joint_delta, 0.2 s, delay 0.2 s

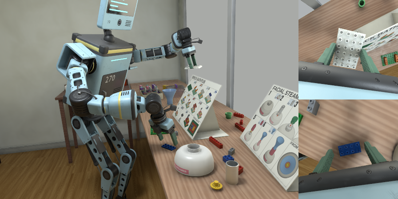R joints 75 44 -58 79 -101 73 -46, 576 -276 40, 12 35 -93, 94 -33 0, 79. L joints 115 46 -71 100 -98 104 47, 542 265 324, 25 5 -97, -7 -100 -7, 62. Torso joints 441. Base. Camera 971 -1171 478, -46 86 -24, 89 46 -7

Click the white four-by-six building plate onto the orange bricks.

R499500500501499499502500 L474419494559500473503490 B500500500
